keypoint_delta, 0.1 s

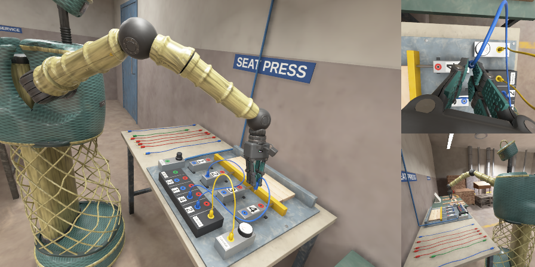R 257 423 629, 8 96 -26, -96 0 -29, 12. Base. Camera 649, 5 38 92, 99 -12 0

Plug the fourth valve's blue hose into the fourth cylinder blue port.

R500556500489498494513498501 B500500500
